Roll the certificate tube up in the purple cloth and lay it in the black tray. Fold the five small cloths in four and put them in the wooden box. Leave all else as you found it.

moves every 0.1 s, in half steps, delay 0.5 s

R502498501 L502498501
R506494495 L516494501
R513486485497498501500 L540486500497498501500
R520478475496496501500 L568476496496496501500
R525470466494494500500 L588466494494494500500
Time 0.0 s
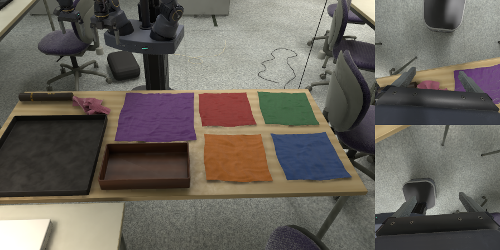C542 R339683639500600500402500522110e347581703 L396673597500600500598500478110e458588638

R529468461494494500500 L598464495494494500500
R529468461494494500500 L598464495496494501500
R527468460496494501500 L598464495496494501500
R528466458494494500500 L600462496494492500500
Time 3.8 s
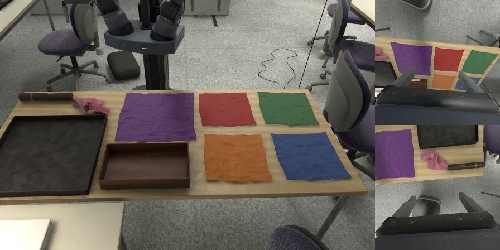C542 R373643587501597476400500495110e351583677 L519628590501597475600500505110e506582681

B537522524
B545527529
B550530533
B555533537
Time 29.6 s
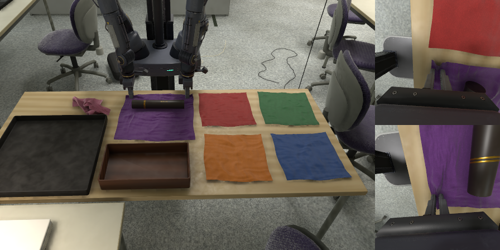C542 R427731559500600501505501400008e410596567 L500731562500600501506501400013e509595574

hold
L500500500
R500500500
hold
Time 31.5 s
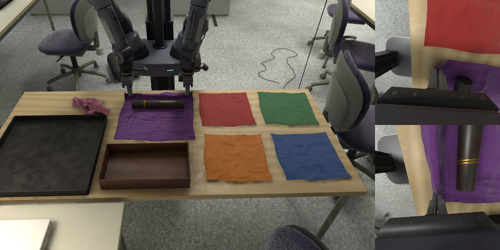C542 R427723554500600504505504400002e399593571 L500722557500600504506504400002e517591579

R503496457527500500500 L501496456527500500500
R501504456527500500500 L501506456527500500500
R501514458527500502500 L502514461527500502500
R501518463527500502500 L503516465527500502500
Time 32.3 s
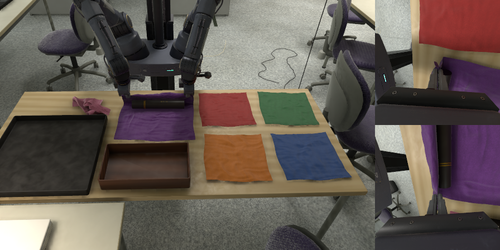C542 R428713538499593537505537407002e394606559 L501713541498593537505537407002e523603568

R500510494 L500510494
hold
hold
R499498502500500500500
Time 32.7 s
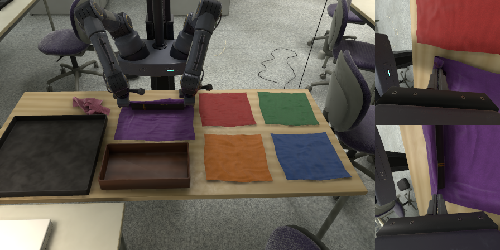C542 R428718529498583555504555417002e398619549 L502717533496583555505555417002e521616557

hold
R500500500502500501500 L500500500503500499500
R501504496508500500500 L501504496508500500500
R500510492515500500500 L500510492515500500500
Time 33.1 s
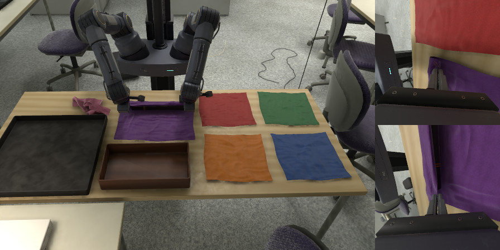C542 R429720527497580561504561421002e400625546 L502720531496579561504561421002e520622553

R501514490516500501500 L501514490516500501500
R500514492516500501520 L500514492516500501520
L501508498510500501500
R500502500
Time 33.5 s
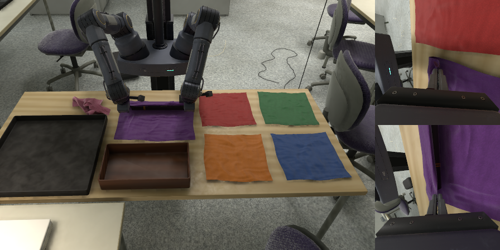C542 R428720527497579561504561421002e400625546 L502720531496579561505561421002e520622553

R499498502
hold
L500498500
hold
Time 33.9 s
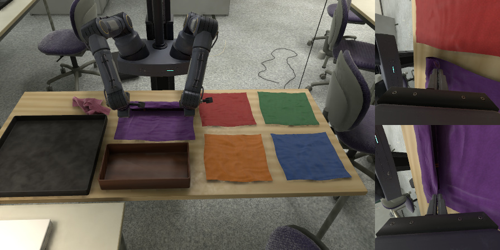C542 R429723525497572569503569428002e403634542 L502722529496572569504569428002e518632549

hold
hold
R501498498 L501500498
R500498494 L500498494
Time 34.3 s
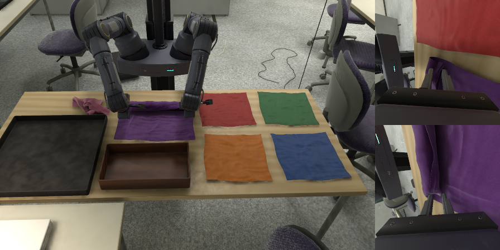C542 R429723524497571570503570429022e403636541 L502723529496571570504570429022e518633548

R501498484498500499500 L501496484496500499500
R502494473494500500500 L502494473492500500500
R502486467488500498500 L502486467487500500500
R502478467484500499500 L502478467485500500500
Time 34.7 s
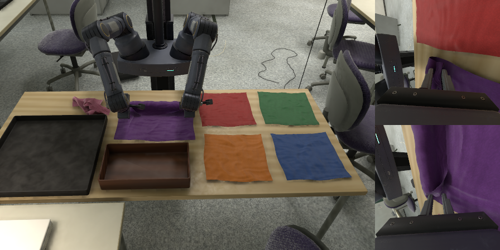C542 R429723524497571570503570429022e403636541 L502723528496571570504570429022e518633548

R502482480 L500482479490500499500
hold
R499500502 L499500502498500499500
R499500502498500499500
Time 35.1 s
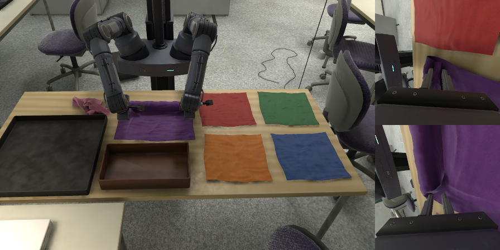C542 R429723521497573569503569428022e404637541 L502722525496573568504568427022e518634548

hold
hold
R503484505494500500500 L496484505494500500500
R506468508485500500503 L494470506485500500503
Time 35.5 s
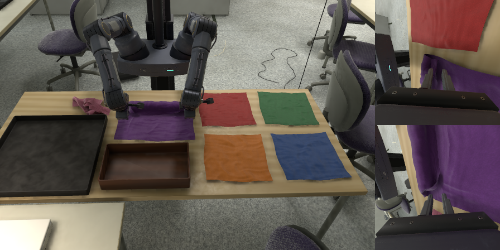C542 R429720516497577563504563423022e405635542 L502720520496577563504563423022e517633548

R509452511475500499500 L489452509475500499500
R513448512471500499504 L486448510471500499504
R517456518469500499500 L482454517469500499500
R520468523469500499500 L480468523469500499500
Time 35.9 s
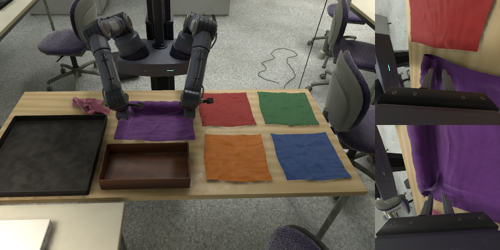C542 R429720516497578563504563422022e404634542 L502720520496578563505563422022e518632549

R521486532469500499500 L476486530469500499500
R523496539469498499500 L472496535469500499500e491442549
R524500543469500499500 L471500539469500499500
R523500541469500499500 L473502540471500499500
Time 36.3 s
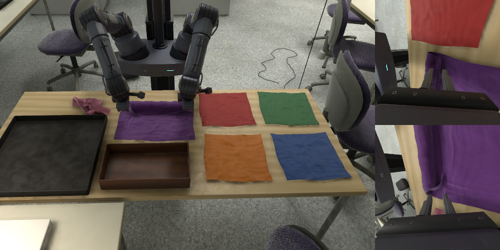C542 R431713517498585553504553415026e401620548 L501713521497585553505553415022e519618555

R525502541470500497500 L473502538469500499500
R525502539471500497500 L472500537469500499500
R519500531477500499500 L478500529477500499500
R514498523484500499500 L485500522484500499500
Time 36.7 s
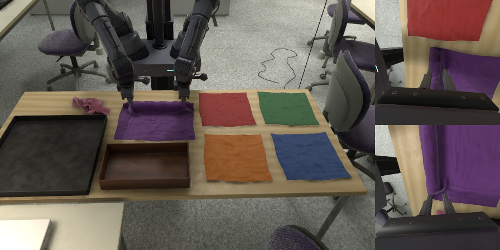C542 R436708524498596529505529405026e399606558 L495708527498596529505529405026e519602567

R507498511492500500500 L493500510
hold
hold
hold
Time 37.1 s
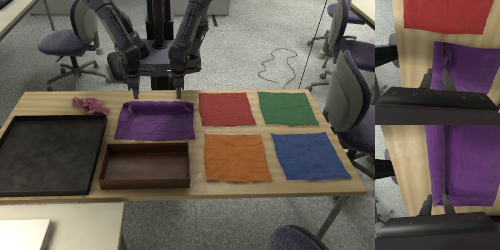C542 R440709532500600508505508400026e400596568 L489708535499600508506508400026e516593577

R500516515 L500516513
R499534525 L500532521
R497544529 L499542523
R498540520 L498540518
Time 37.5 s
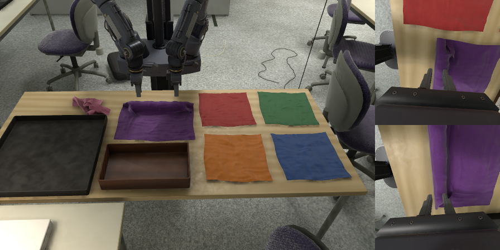C542 R442708535500600500505500400026e402593571 L487708537500600500506500400026e515590581

R500532513 L500534515
R500524506 L500524506
R499516502 L499516502
R499510497 L501510496
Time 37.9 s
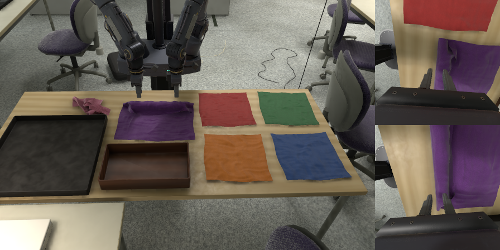C542 R442712537500600500505500400026e403594570 L487712539500600501506501400026e514591579

R501504490 L502502488
R500502481 L502500482
R501502477 L501500477
R501502477 L503500478500500500500
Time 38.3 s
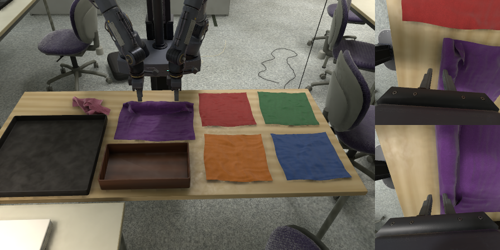C542 R442719540500600500505500400026e406596567 L487719542500600501506501400026e511594576

R500502479 L503500478
R503502478 L503500478
R502502480 L500500479
R502502480 L500502479
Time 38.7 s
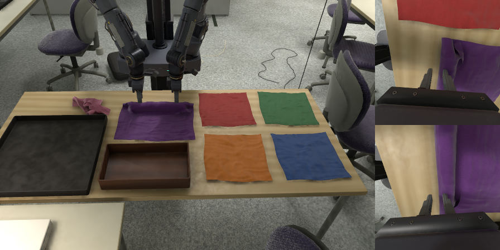C542 R442720538500600500505500400026e406597566 L487720540499600500506500400026e511595574

R503502478 L503502478
R501502477 L503502478
R501504477 L501504477
R501504477 L501504477
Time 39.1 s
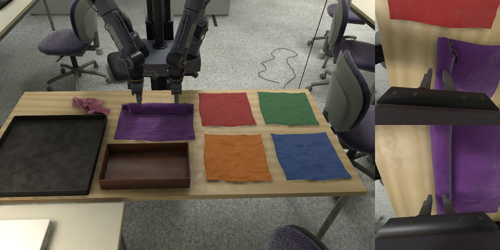C542 R442720532500600500505500400026e406599564 L487720534499600500505500400026e512597572

R503502478 L502504480
R501500477 L503500478
R501498477 L501496477
R501496477 L501496477
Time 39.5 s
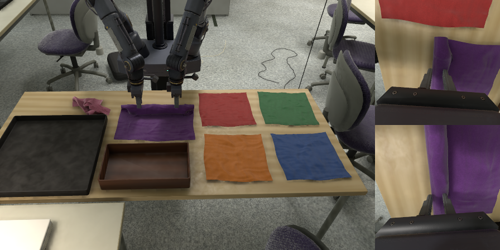C542 R443720528500600500505500400026e406601562 L487720530499600500505500400026e512599570

R501498477 L501496477
R501500477 L501498477
R501502477 L501500477
R502502480 L502502480
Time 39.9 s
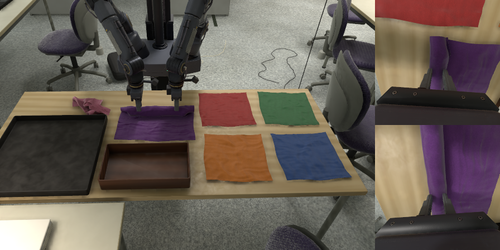C542 R443721523500600501505501400026e406604559 L488721525499600500506500400026e512601568

R502504486 L502502488
hold
hold
hold
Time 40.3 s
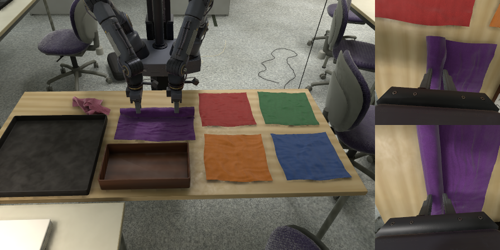C542 R443720518500600500505500400026e405605558 L488720520499600500506500400026e513603566

R500504492 L502504494
R502506482 L503506484
R501506475 L502506480
R501506475 L503506482
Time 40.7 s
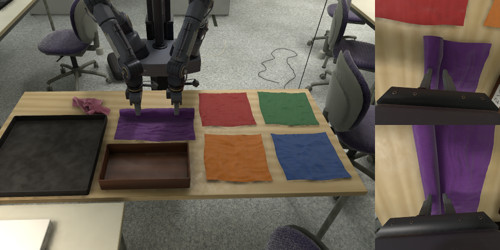C542 R443719514500600500505500400026e406607557 L488719517499600500506500400026e513604565

R501506475 L503506484
R501506475 L503506484
R501508475 L501506484
R501506477 L501504484
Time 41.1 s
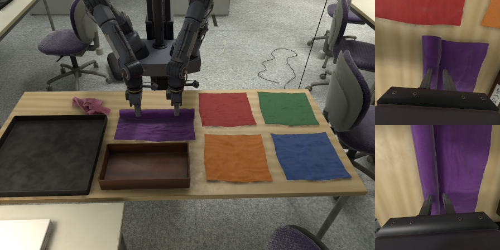C542 R444719512500600501505501400026e406608556 L488719514499600500506500400025e513605564

R500496485 L501504484
R499482496 L502502482
R500474513 L502492488
R500474527 L501478498
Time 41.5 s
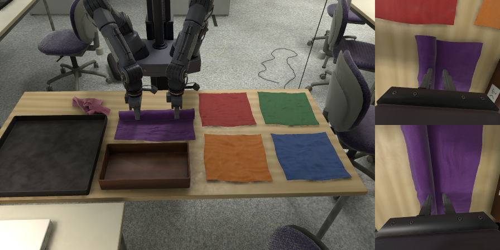C542 R444720506500600501505501400026e406611554 L489720510499600500506500400025e513607562

R499480535 L498474512
R498486541 L499474525
R497500558 L497482535
R496508566 L498488541
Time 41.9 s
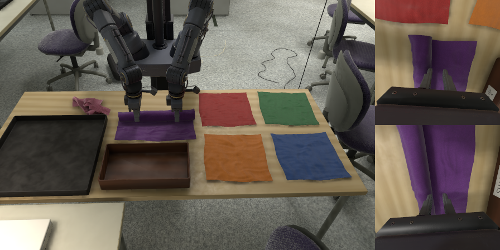C542 R444719504500600500505500400026e407612553 L489721506499600500506500400026e513610560

R498506547 L497498558
L497506568e492472525
L499508550e493482517
hold
